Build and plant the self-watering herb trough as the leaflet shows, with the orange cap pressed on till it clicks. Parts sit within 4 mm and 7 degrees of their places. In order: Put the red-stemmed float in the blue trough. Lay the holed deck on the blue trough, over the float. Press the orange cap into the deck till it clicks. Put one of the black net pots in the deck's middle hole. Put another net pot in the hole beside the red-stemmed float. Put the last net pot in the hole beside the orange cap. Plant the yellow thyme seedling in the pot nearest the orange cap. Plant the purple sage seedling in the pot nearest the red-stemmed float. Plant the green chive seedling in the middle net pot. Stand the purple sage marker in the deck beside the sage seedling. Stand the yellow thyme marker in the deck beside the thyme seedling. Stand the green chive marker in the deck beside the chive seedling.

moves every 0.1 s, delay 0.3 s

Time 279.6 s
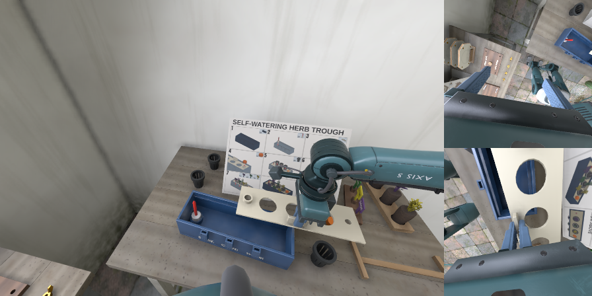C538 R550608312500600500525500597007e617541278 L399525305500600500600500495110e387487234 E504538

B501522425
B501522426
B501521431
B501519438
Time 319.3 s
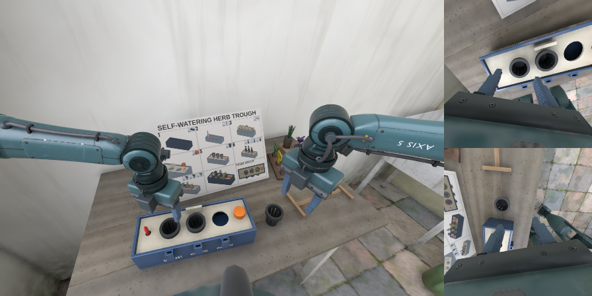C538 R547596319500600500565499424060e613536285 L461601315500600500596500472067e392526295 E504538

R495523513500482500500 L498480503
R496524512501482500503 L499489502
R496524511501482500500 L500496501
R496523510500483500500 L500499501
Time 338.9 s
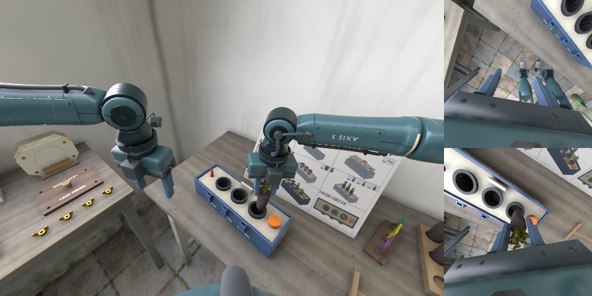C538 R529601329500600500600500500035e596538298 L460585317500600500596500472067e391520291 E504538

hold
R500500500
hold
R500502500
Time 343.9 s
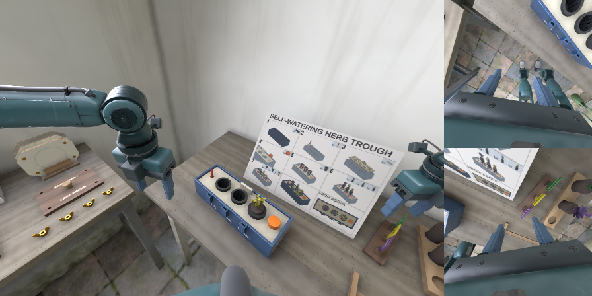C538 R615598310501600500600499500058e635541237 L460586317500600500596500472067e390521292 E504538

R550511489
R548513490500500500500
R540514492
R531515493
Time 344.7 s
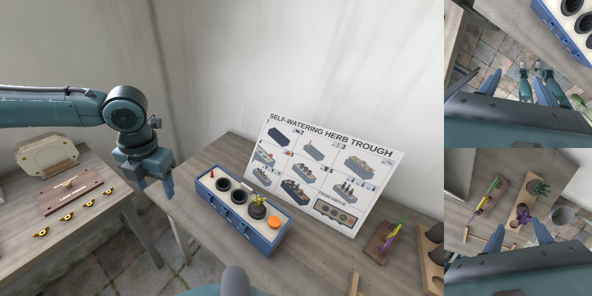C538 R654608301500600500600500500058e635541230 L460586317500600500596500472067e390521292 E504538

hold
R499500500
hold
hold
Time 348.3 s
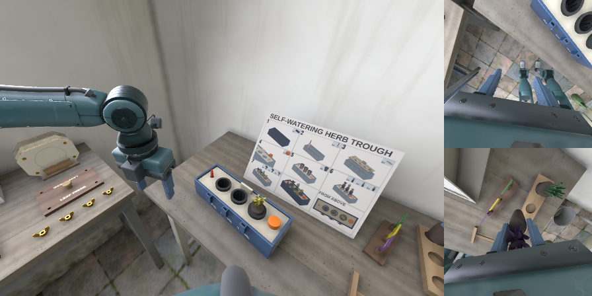C538 R638601307501600500600499500036e635541232 L460586317500600500596500472067e391521292 E504538

R450490518
R450492518e496497531 Le500500500
R450494518e494496534
R449495519e491497536
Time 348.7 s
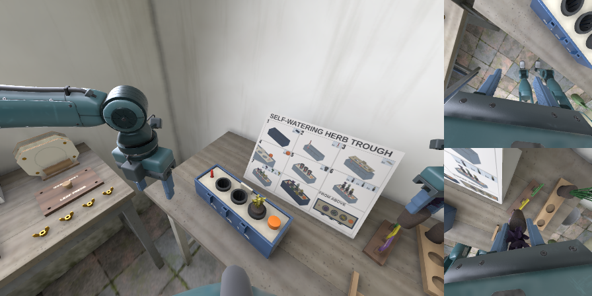C538 R617595314501600500600499500035e634541242 L460586317500600500596500472067e391521292 E504538

R449497518
R450498518
R450499518
R449499518
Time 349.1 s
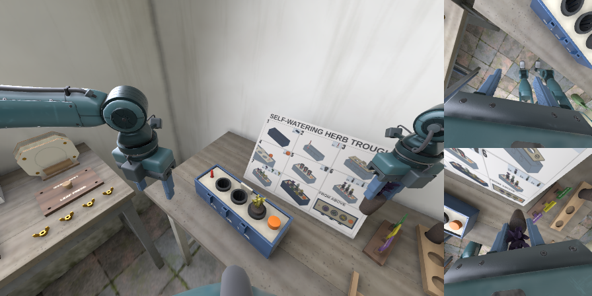C538 R595593322500600500600500500035e631540257 L460586317500600500596500472067e391521292 E504538

R449500518
R449501519e473497540 Le500501500
R449502519
R450502518
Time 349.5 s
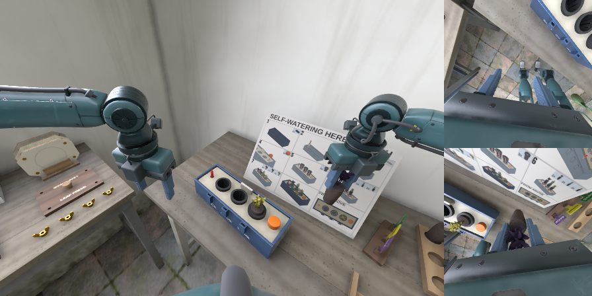C538 R572593330501600500600499500035e622541275 L460586317500600500596500472067e391521292 E504538

R450503518
R450504518
R449505518
R449505518500500501500
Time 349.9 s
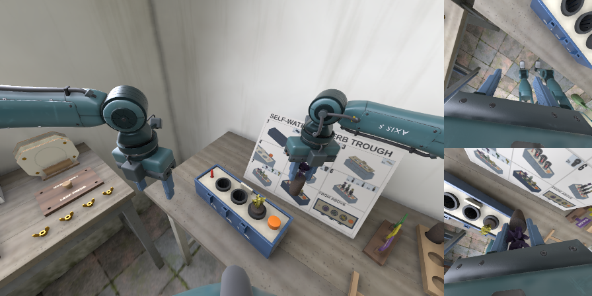C538 R550594339501600500600499500035e607540291 L460586317500600500596500472067e391521292 E504538

R450506518
R450506518500500500500
R450508518
R452509518
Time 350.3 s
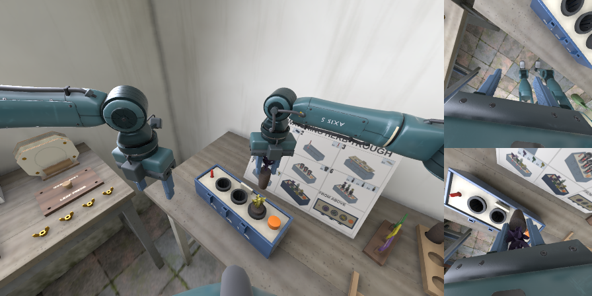C538 R528596347500600500600500500035e588542302 L460586317500600500596500472067e391521292 E504538

R460509515
R470508512
R481507508
R490505504
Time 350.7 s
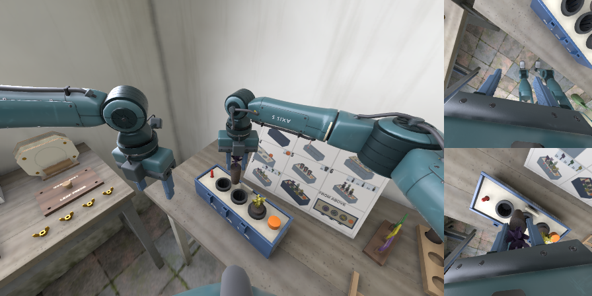C538 R508600354501600499600499500035e566544308 L460586317500600500596500472067e391521292 E504538

R496503502
R499502501
hold
hold
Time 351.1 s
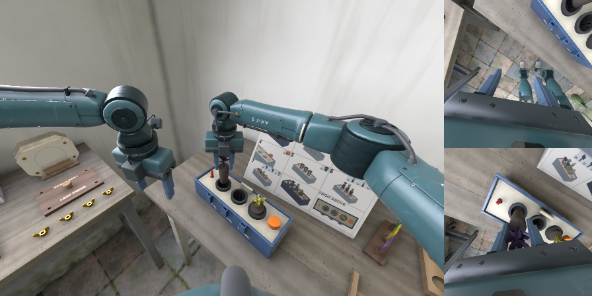C538 R502602356500600500600500500035e559545309 L460586317500600500596500472067e391521292 E504538

hold
hold
hold
R500500499
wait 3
R500510498501500501500
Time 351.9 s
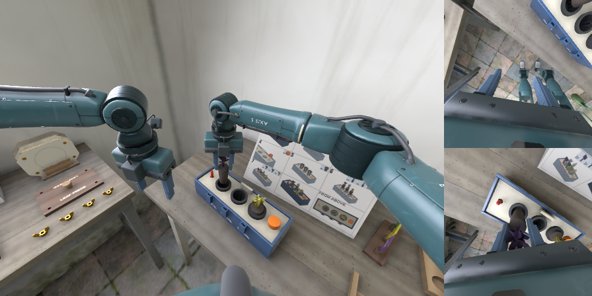C538 R502603356500600500600500500035e560545309 L460586317500600500596500472067e390521292 E504538

R499521497503500502500
R500528498
R500527500
R499524500
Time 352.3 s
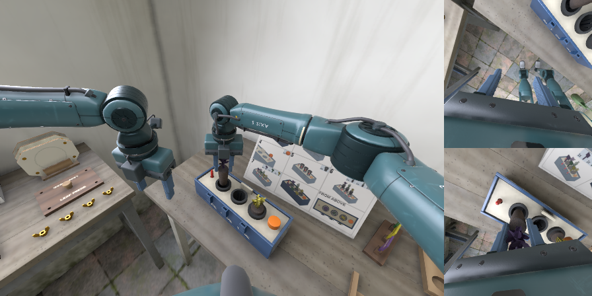C538 R502607355499600502600501500035e561547309 L460586317500600500596500472067e390521292 E504538

R499519500
R500513500
R501509500
R500505500500500500508
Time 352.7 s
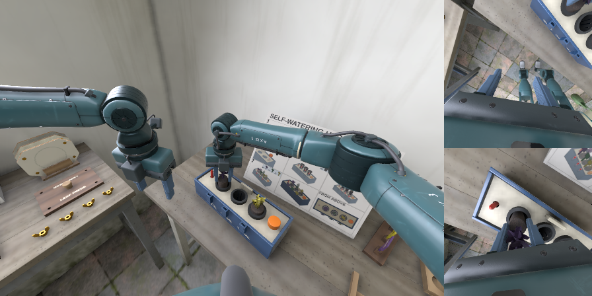C538 R502618355499600503600501500036e560553308 L460586317500600500596500472067e391521292 E504538

R500502500
hold
R500502500
hold
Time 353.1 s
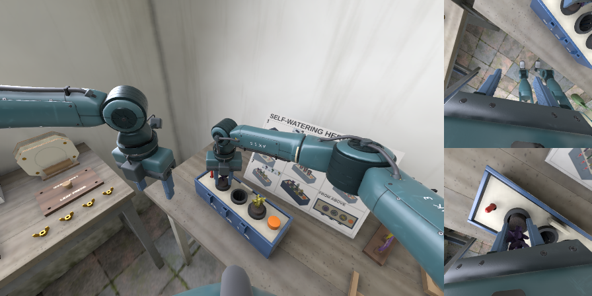C538 R502620355499600503600501500035e560554308 L460586317500600500596500472067e390521292 E504538

hold
hold
hold
R500500500
hold
hold
hold
R500500500500500500527
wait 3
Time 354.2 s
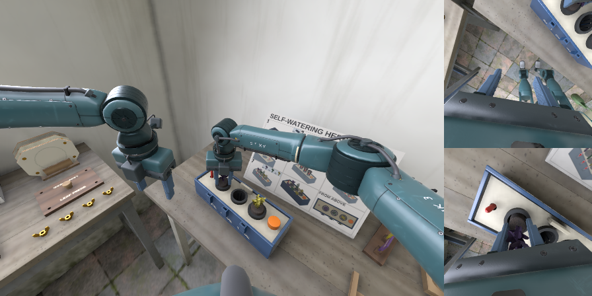C538 R502620355499600503600501500040e560554308 L460586317500600500596500472067e390521292 E504538

hold
hold
hold
hold
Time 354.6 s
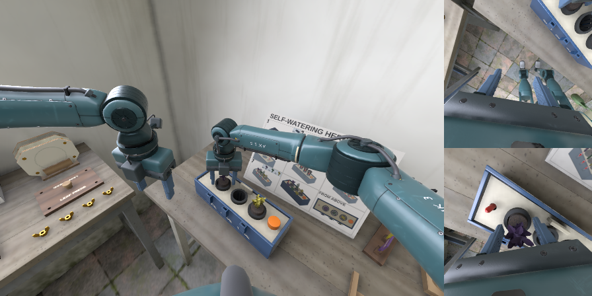C538 R502620355499600503600501500061e560554308 L460586317500600500596500472067e390521292 E504538

hold
hold
hold
hold
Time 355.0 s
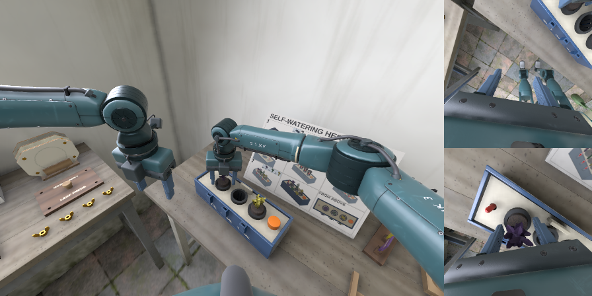C538 R502620355499600503600501500061e560554308 L460586317500600500596500472067e390521292 E504538

R500490500
R500479500
R500470500
R502467499
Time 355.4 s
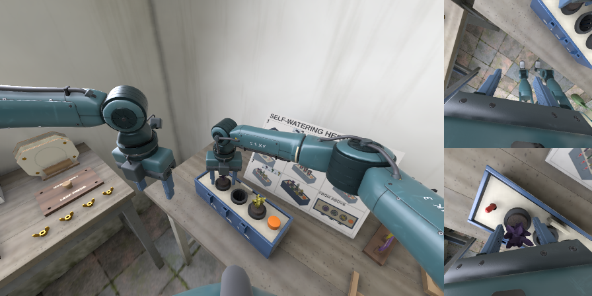C538 R502619355499600503600501500061e560553308 L460586317500600500596500472067e390521291 E504538

R514466496
R528467494
R541475491500501500500
R548485488
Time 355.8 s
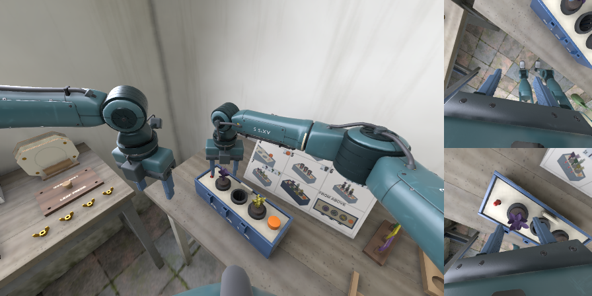C538 R504605355499600503600501500061e565546308 L460586317500600500596500472067e391521292 E504538

R551491487499502500500
R552493488499502499500
R553494488499503499500
R553495487499503500500
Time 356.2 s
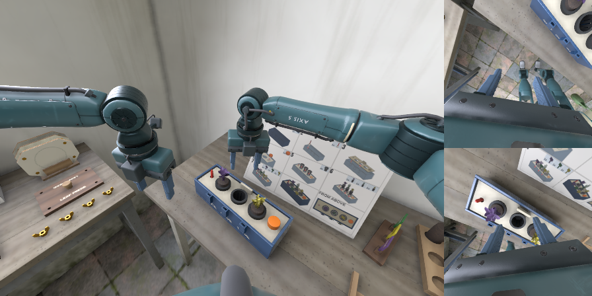C538 R523597350499600503600501498061e585542304 L460586317500600500596500472067e390521292 E504538

R553496487499503500500
R553496487500503499500
R553497488500503499500
R553498488499503500500
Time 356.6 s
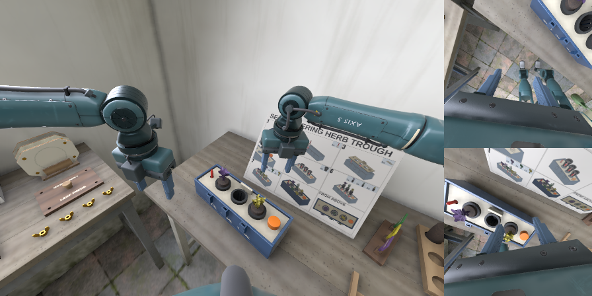C538 R547594344499600502600501494061e603541294 L460586317500600500596500472067e390521292 E504538

R552499488499503500500
R552499487
R553499487499503499500
R553499487499503499497
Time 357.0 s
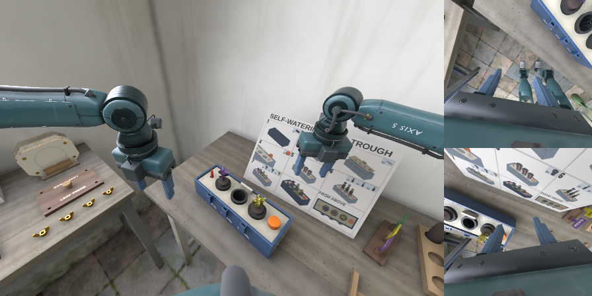C538 R570593339499600502599501489061e618541280 L460586317500600500596500472067e390521292 E504538

R553500488500503500500e519497468
R553501488500503500500e516497469
R553501487499503500500e512499471
R552501488499503499500e510500474
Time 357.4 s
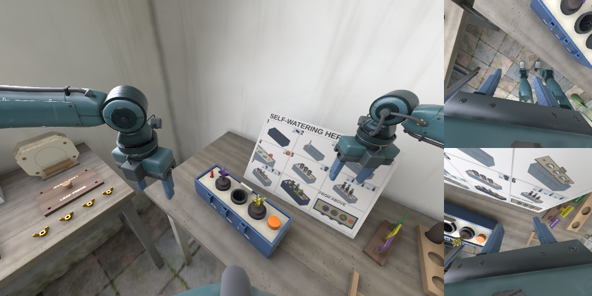C538 R593593333500600501599501485058e627541266 L460586317500600500596500472067e390521291 E504538

R552502488500503499500
R553503488500503500500
R553503488500503500500
R553504488500503499500
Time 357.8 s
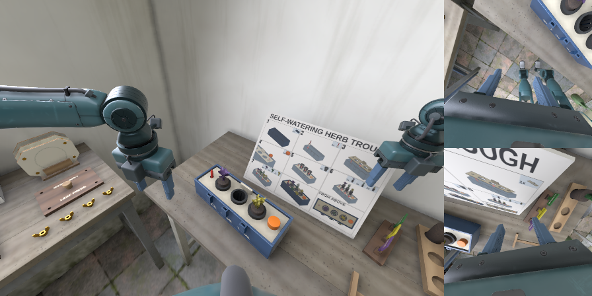C538 R616594328500600501598500481058e632541254 L460586317500600500596500472067e390521292 E504538

R552505488500503499500
R552506488
R552508487500501500500
R550510488500501500500
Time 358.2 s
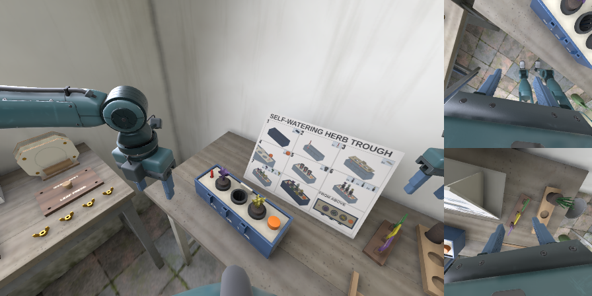C538 R639595322500600500597500477058e633541247 L460586317500600500596500472067e390521292 E504538

R543512490
R533513493
R520511496
R510508498
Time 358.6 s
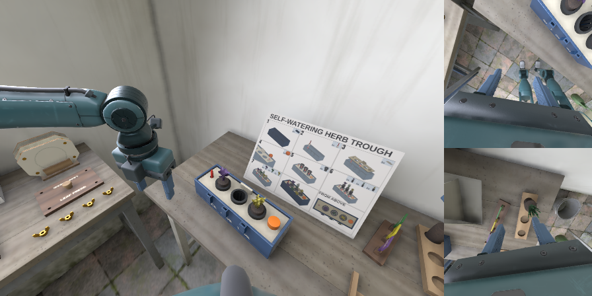C538 R660599317499600500597501475058e633542247 L460586317500600500596500472067e390521292 E504538

R504506499
R501503500
hold
hold
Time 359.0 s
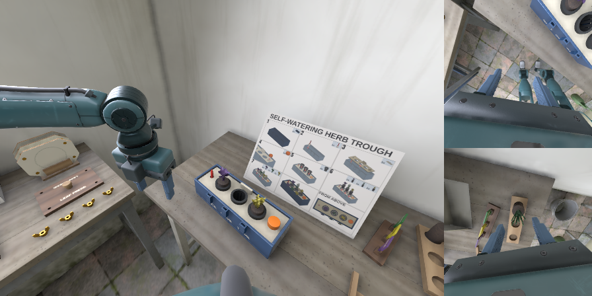C538 R666603315500600500597500475058e633543248 L460586317500600500596500472067e390521292 E504538

R501513500
R501527499500501500497
R501535499
R500536499500500500497
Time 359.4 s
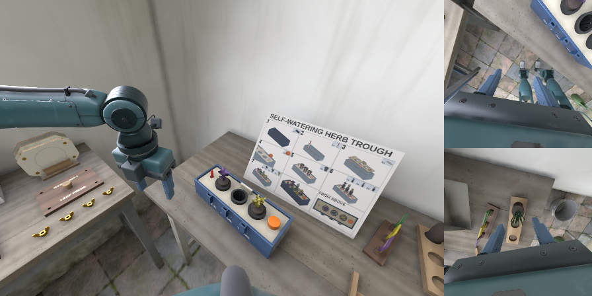C538 R667606315500600500597500475058e633544249 L460586317500600500596500472067e391521292 E504538

R500535499e498506508
R500531500500500500497
R500521501
R500513500
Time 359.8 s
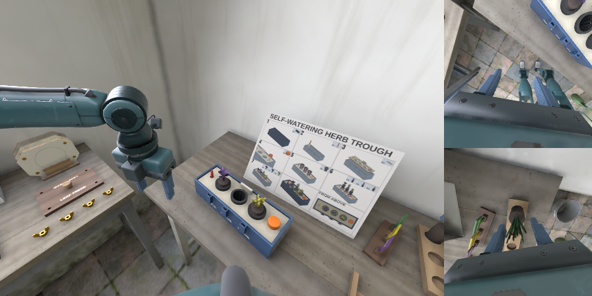C538 R667621315500600500597500475052e632547251 L460586317500600500596500472067e390521292 E504538

R500506500
hold
hold
R500501500500500500497
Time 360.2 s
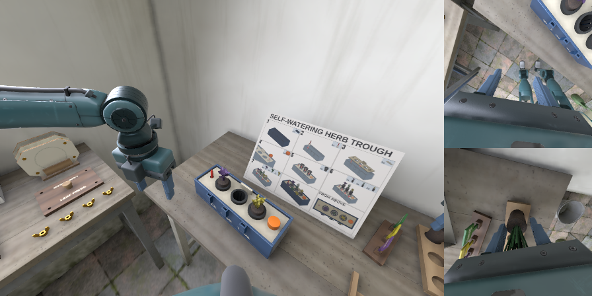C538 R667627315500600500597500475049e631549253 L460586317500600500596500472067e391521292 E504538

hold
R500501500500500500496
hold
R500500500500500500497
hold
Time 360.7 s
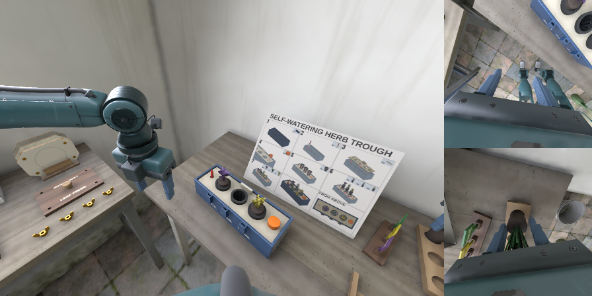C538 R667628315500600500597500475045e631549253 L460586317500600500596500472067e391521292 E504538

R500500500500500500497
hold
hold
R500501500500500500497
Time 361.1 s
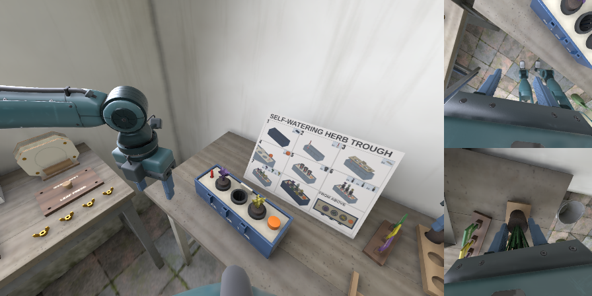C538 R667628315500600500597500475040e631549253 L460586317500600500596500472067e390521292 E504538

hold
hold
R501501500
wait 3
R500487500
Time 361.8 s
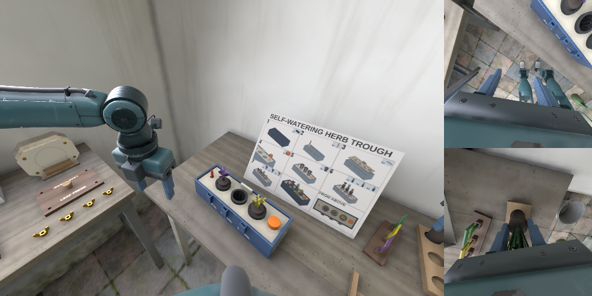C538 R667627315500600500597500475038e631549253 L460586317500600500596500472067e391521292 E504538

R498473501500500499497
R487462503500500499496
R473458504500500500508
R462461506
R456467508499500500508
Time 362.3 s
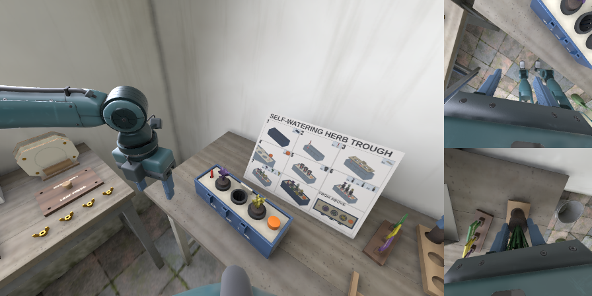C538 R666620315500600500597500475037e633546249 L460586317500600500596500472067e390521292 E504538

R452472509
R451475509500500501500
R450478509
R449480509
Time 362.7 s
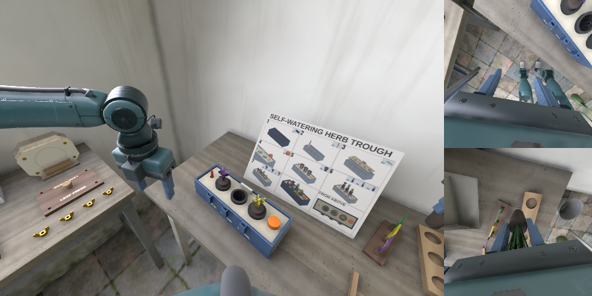C538 R649604318501600500597499475036e634542245 L460586317500600500596500472067e390521292 E504538

R448481509
R448483509e497495518
R448484510e495494521
R447486510e493495525 Le500499499
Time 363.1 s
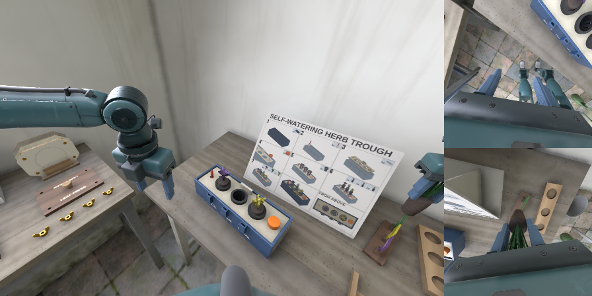C538 R627595322500600500597500475035e633542248 L460586317500600500596500472067e390521292 E504538

R446487509
R447488509
R446489509
R446491510
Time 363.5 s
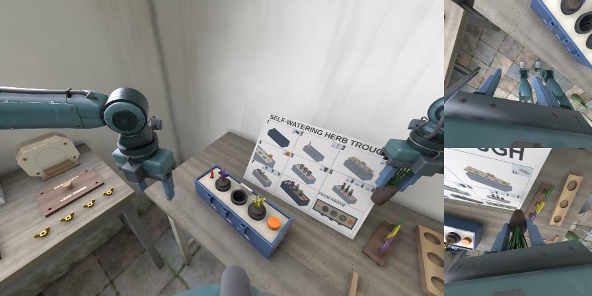C538 R604588327500600500597500475035e630539258 L460586317500600500596500472067e391520291 E504538

R446492510
R446493510
R446495510e474494535
R445497510e471492534
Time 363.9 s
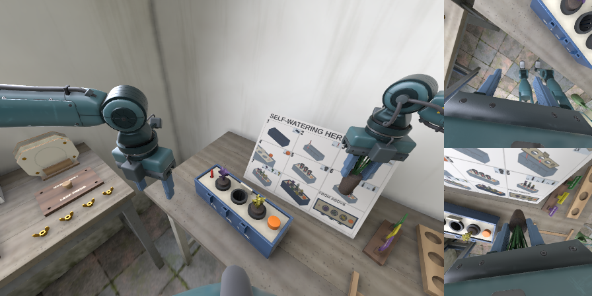C538 R580583331500600500597500475035e623538273 L460586317500600500596500472067e391520291 E504538

R446499510
R446502510
R445505510
R446508509
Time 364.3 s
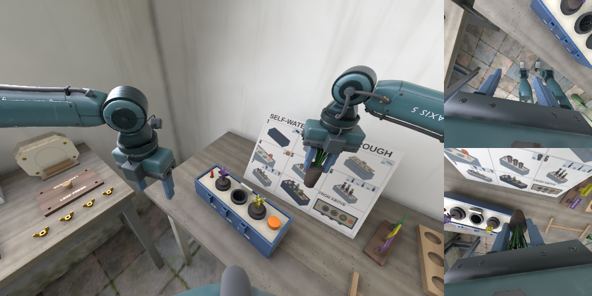C538 R556581335500600500597500475035e610535288 L460586317500600500596500472067e391520292 E504538

R448514509
R451521509
R459529508
R469534506
